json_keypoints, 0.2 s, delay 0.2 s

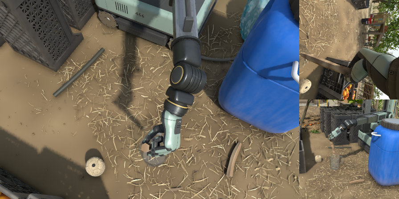R 337 -827 368, -56 -54 -62, 75 -65 -11, 8, tips 15 30 124, 15 63 125, 7 44 63, -10 42 56. Camera 407 -966 1040, -18 38 -91, 90 44 0
{"arm": {"points": [404.5, -762.1, 443.3, 326.3, -817.7, 369.9, 347.5, -836.1, 366.7], "thumb": [15.1, 30.3, 123.8], "index": [15.2, 62.8, 125.3], "middle": [6.9, 44.3, 63.2], "ring": [-10.2, 42.4, 56.1]}}

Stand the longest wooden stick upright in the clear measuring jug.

{"arm": {"points": [410.7, -757.8, 441.4, 335.7, -818.5, 369.3, 351.0, -831.1, 366.9], "thumb": [16.6, 46.3, 119.1], "index": [18.3, 46.4, 120.1], "ring": [-10.1, 41.6, 56.4]}}
